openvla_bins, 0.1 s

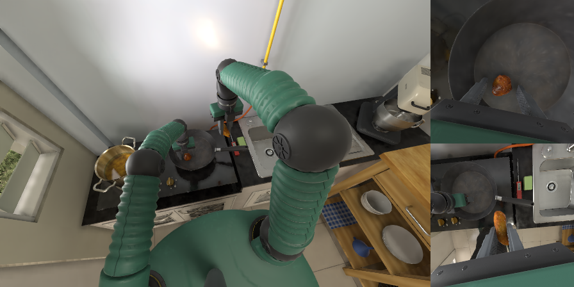R 40 -56 668, 0 55 83, 94 -28 18, 23. L -162 71 921, 0 55 83, 97 -20 13, 67. Base. Camera 1611, 0 -55 -83

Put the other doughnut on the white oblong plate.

128 128 128 128 128 128 51 128 128 128 128 128 128 155 128 128 128
